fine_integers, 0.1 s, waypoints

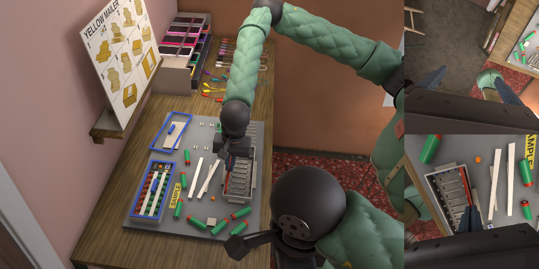R 695 56 74, 4 0 -100, 99 -13 4, 3. L 630 536 325, 0 0 -100, 0 -100 0, 110. Camera 741 786 865, 4 -74 -67, -100 -4 -2
69516,5635,7367,23459,20479,386,320,63035,53611,32534,31405,5,-20,11000

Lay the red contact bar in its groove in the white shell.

69592,5676,6890,23581,20287,388,348,63031,53669,32508,31412,6,-8,11000
